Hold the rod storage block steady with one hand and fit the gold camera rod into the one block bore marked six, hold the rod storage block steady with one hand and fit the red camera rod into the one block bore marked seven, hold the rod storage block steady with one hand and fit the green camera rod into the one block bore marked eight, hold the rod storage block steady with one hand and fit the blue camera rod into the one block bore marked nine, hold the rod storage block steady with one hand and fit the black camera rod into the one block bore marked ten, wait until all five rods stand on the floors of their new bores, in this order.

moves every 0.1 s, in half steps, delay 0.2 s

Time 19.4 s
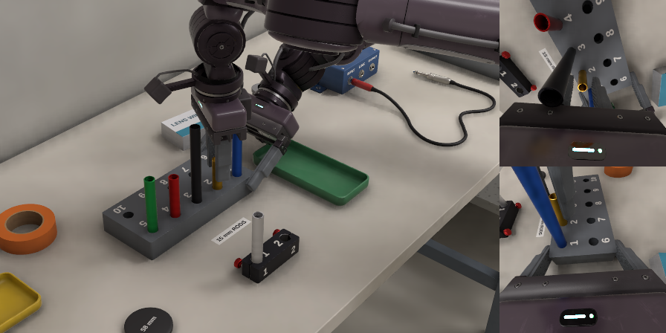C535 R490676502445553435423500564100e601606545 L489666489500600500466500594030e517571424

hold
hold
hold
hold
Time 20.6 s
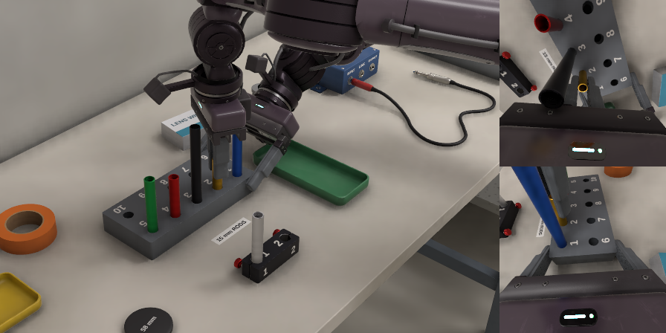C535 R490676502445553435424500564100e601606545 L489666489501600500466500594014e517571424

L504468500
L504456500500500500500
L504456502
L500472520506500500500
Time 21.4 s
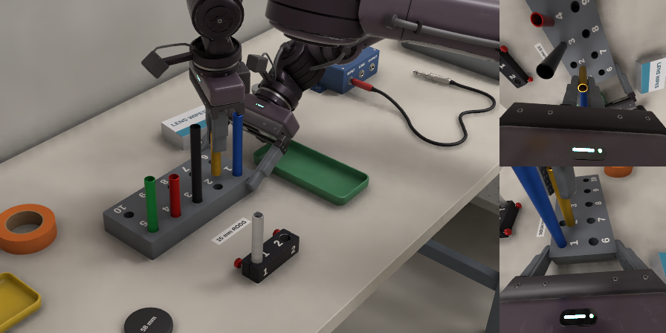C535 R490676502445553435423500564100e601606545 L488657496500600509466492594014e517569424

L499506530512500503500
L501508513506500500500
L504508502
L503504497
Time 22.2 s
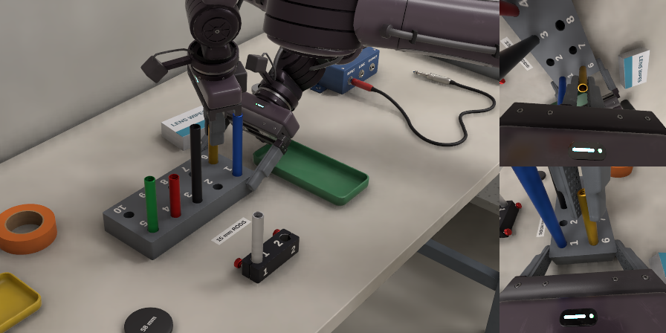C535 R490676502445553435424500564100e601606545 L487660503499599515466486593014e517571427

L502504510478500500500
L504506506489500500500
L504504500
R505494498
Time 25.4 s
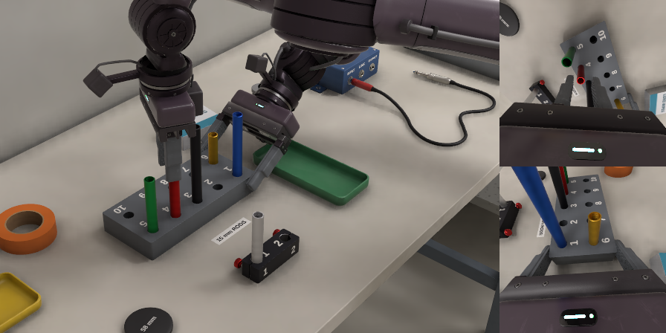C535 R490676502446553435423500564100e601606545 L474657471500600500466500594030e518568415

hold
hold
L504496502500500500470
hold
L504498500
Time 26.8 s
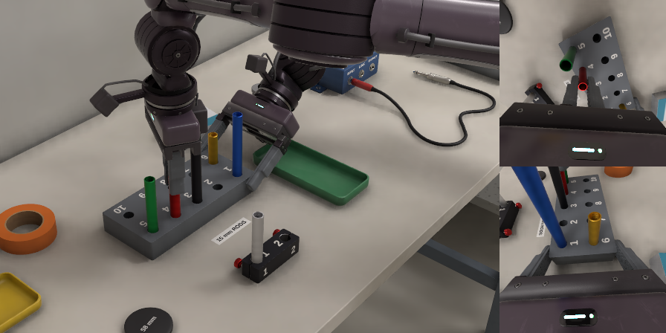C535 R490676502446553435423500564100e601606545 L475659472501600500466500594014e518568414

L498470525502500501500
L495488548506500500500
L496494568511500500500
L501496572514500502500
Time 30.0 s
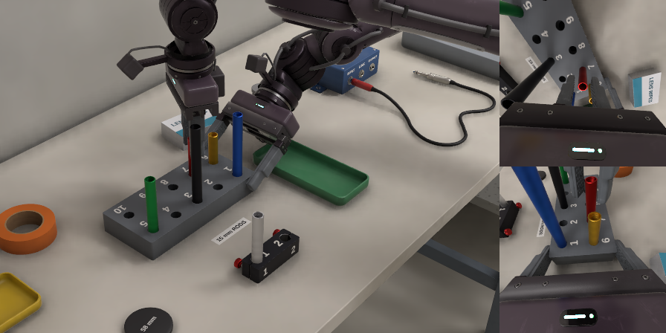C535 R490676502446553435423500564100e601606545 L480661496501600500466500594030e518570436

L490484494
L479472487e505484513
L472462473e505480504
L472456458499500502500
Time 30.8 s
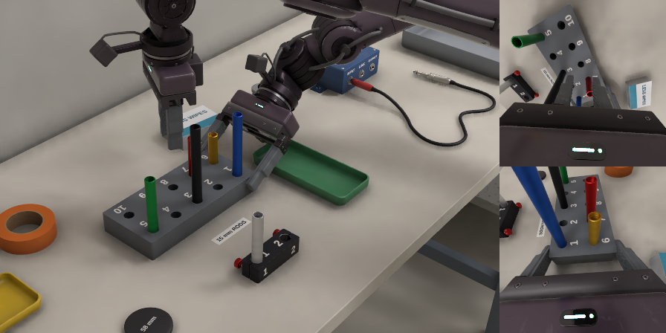C535 R490676502446553435423500564100e601606545 L472651485500600500466500594030e518564426

L501478429
L498490436
L492514458
L486536477
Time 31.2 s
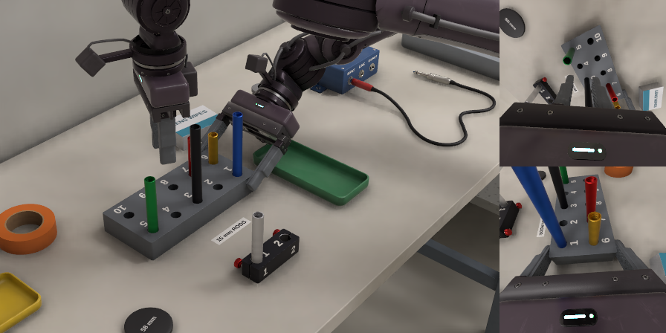C535 R490676502446553435423500564100e601606545 L471647468500600500466500594030e520563412

L488544488
L493540495
L499530497
L502520496
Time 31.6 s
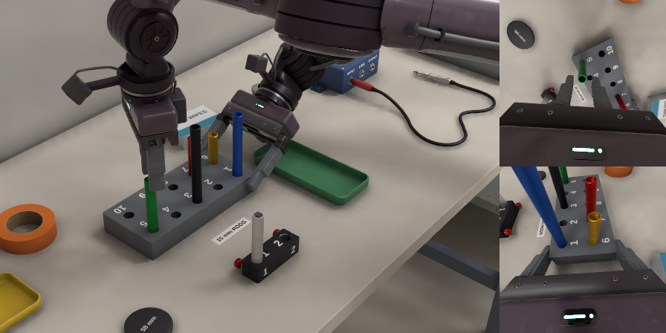C535 R490676502446553435423500564100e601606545 L468655463501600500466500594030e519567412

L503508499
hold
hold
L504498500500498500470
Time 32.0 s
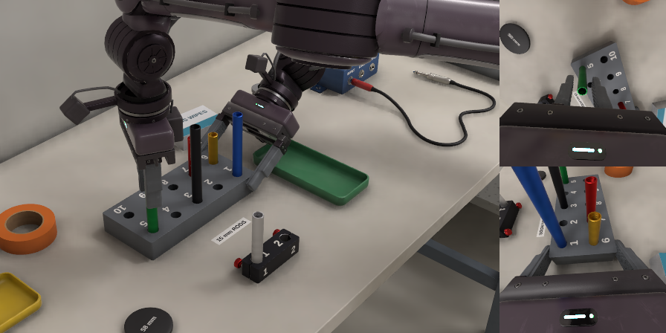C535 R490676502446553435423500564100e601606545 L467659463500600500466500594030e519568413

hold
hold
hold
hold
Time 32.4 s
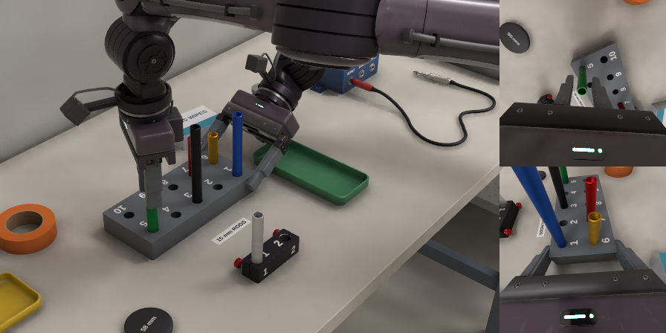C535 R490676502446553435423500564100e601606545 L467659463501600500465500594029e518569413

L504496500
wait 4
L504494500
hold
hold
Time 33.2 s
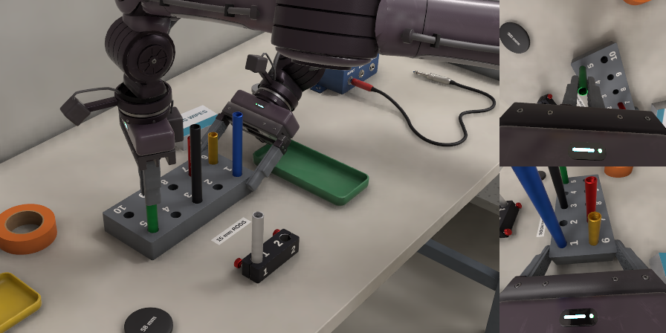C535 R490676502446553435423500564100e601606545 L467659463501600500465500594014e519568412

hold
L504482500
L504466500
L504456500
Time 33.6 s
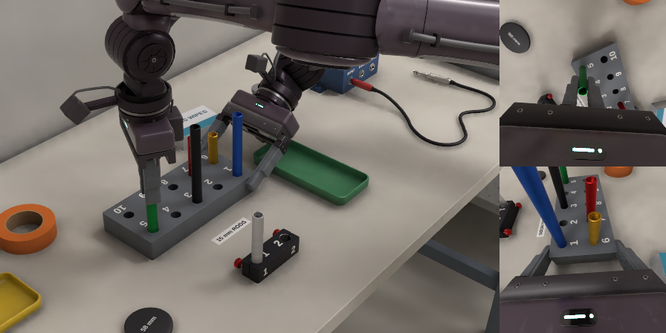C535 R490676502446553435423500564100e601606545 L467658463501600500465500594014e519568412

L507456505e504478512
L512472529506500500500
L516488554513500501500
L521500574519500501500
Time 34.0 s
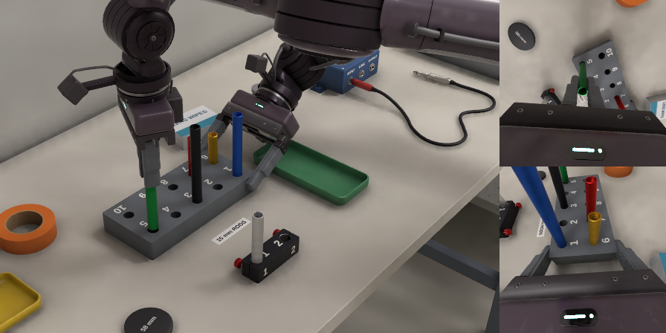C535 R490676502446553435423500564100e601606545 L468650464500600501465499594014e520564412

L522502583521500502500
L519504569517500501500
L516506546513500501500
L510510522
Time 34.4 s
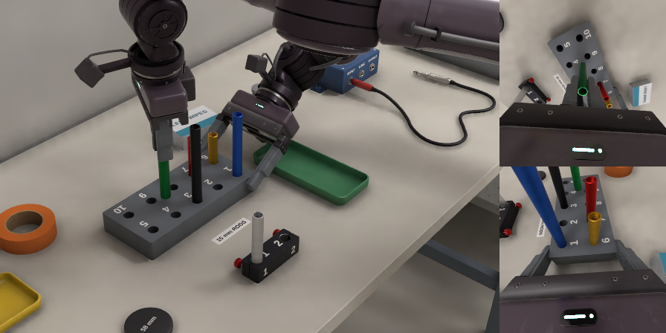C535 R490676502446553435423500564100e601606545 L471650481500599514466487593014e519566414

L505508504
L504504495
L505502493497500501500
L504500502489500500500
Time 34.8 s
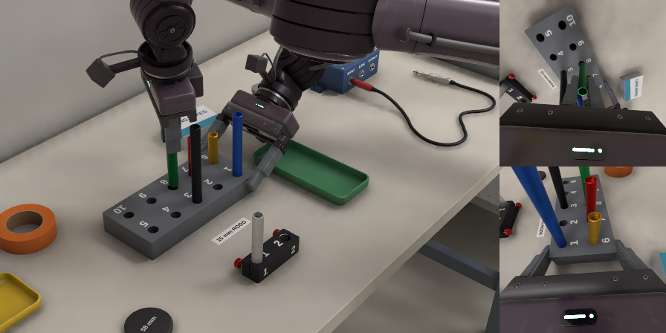C535 R490676502446553435423500564100e601606545 L473652485499598518466483592014e518568414

L502500512479500498500
L504502517475500498500
L504502517478500500500
L505504509487500499500
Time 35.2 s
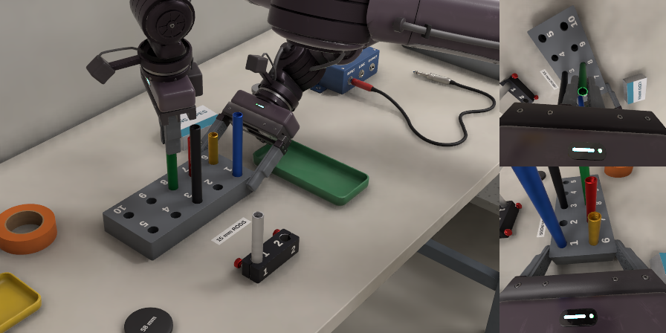C535 R490676502445553435424500564100e601606545 L472653486500600508466493594014e518566426

L506504502
hold
hold
hold
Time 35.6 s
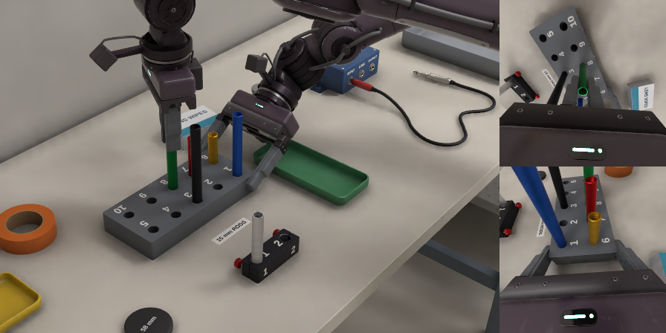C535 R490676502446553435423500564100e601606545 L472654488500600499465501594014e518566432

L504498500
hold
hold
L504508500
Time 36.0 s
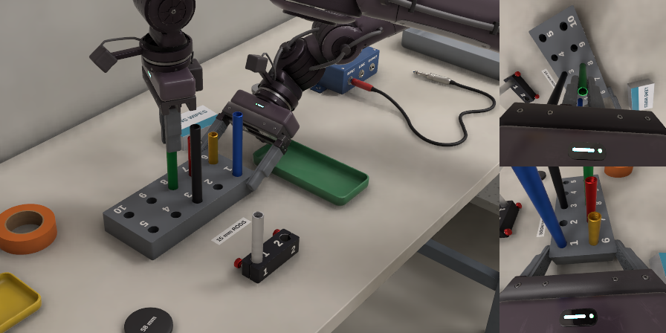C535 R490676502446553435423500564100e601606545 L472654488501600500465500594014e518566432

L504518500
L504518500
L504512500500500500516
hold
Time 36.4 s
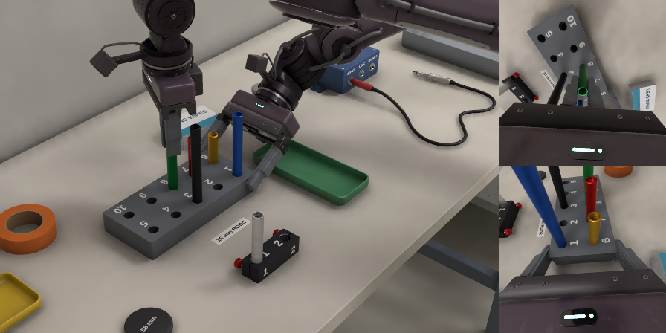C535 R490676502446553435423500564100e601606545 L472657488501600500465501594014e518568432

hold
hold
hold
hold
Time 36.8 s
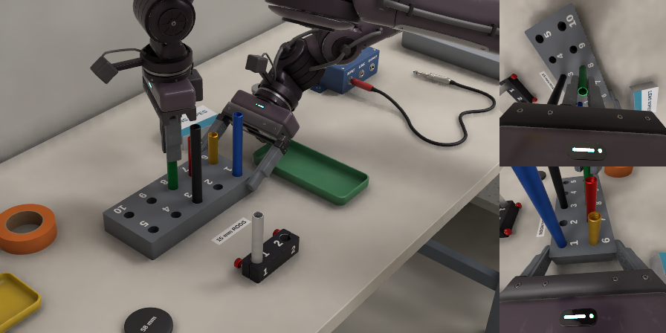C535 R490676502446553435423500564100e601606545 L472658488501600500465501594016e518568432

L505496498
L504484500
L504470500
L507460503
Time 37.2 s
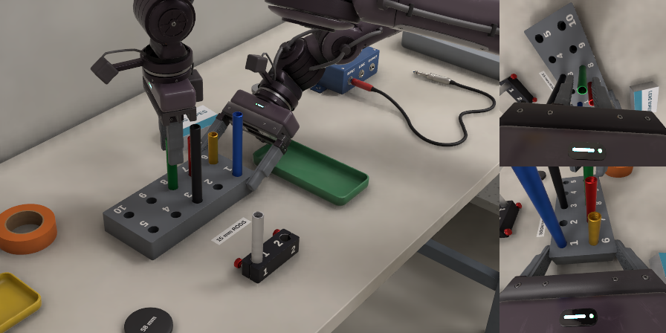C535 R490676502446553435423500564100e601606545 L472658488501600500465501594030e518568432

L511458505
L516464509e507480509
L523476512
L541490515
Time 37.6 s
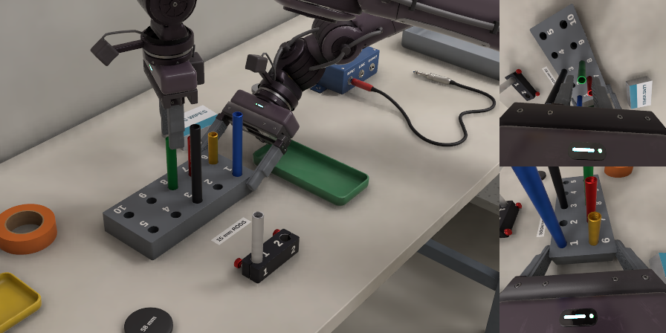C535 R490676502446553435423500564100e601606545 L473650489501600500465500594030e519564432

L560504518
L567512517
L567518517
L557518515502500501500
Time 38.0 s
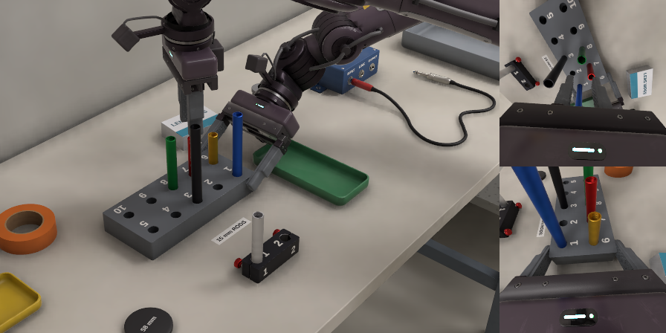C535 R490676502446553435423500564100e601606545 L483649493501600500465500594030e519563429

L546514515
L537508511e501500513
L527502509e504490517
Le502494510
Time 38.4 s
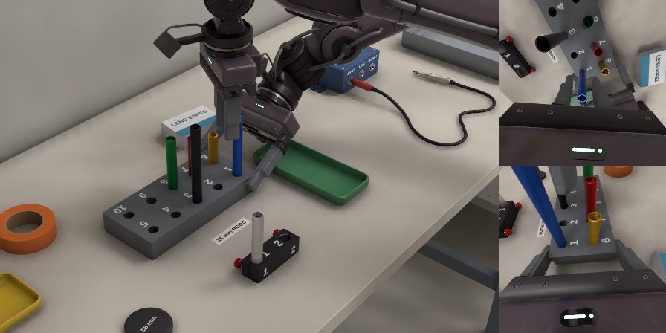C535 R490676502446553435423500564100e601606545 L494653496500600500465500594030e518564428

L506498500
hold
L503498499500500500470
hold
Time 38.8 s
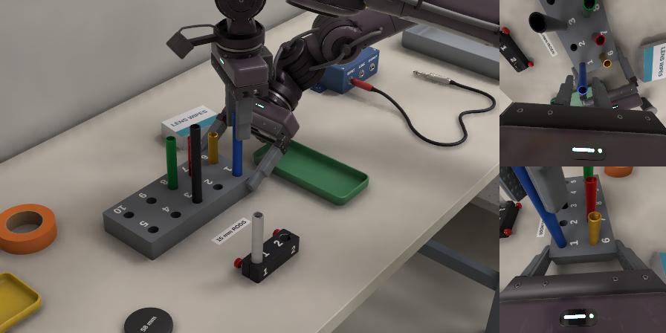C535 R490676502446553435423500564100e601606545 L496654497500600500465500594030e519563429

hold
hold
hold
hold
hold
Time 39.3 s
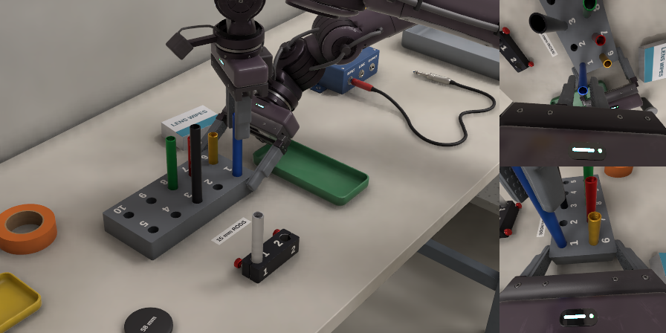C535 R490676502446553435423500564100e601606545 L496654497500600500466500594015e519563429

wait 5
L504484500
L504468500
L504458500e508476508
L501456498e511468511
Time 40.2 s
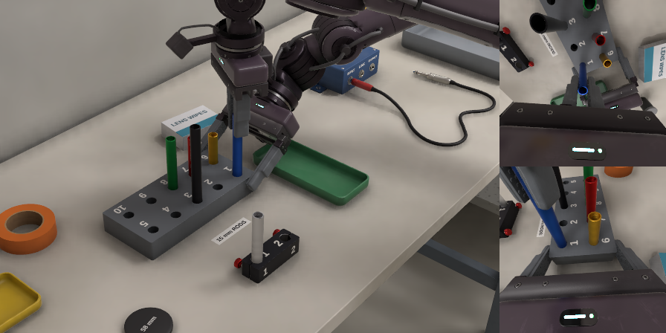C535 R490676502446553435423500564100e601606545 L496651497500600500465500594014e519562428

L482460490497500503500e510474513
L461468479494500504500e507484514
L447472467493500506500
L438472457492500508500
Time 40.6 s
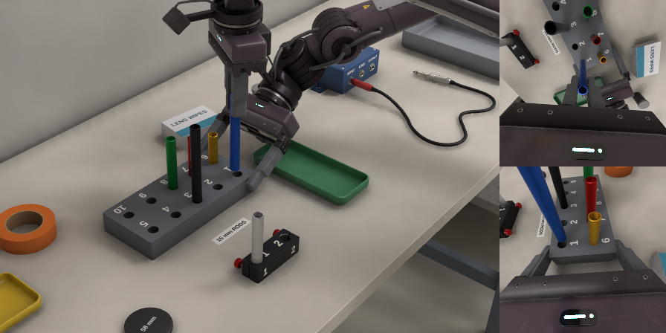C535 R490676502446553435423500564100e601606545 L493643495499600499466501594014e521556429

L438476451490500509500
L443488448489500511500
L450512464489500511500
L456534482490500509500
